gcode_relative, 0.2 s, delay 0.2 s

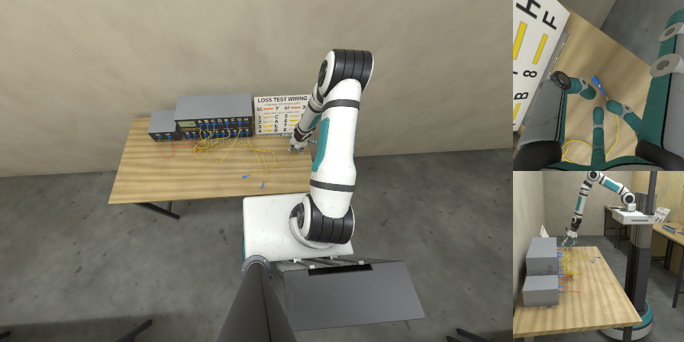R 569 -115 51, 29 -14 -95, -88 35 -32, 24, tips 0 -20 133, 113 -37 129, 12 16 133, -12 16 133, -110 -35 132. Base. Camera 3 182 950, 41 -3 -91, -8 -100 0

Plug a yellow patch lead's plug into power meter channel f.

G91 G1 X-0.3 Y0.5 Z0.3 A0.0 B0.0 C0.0 S23.4
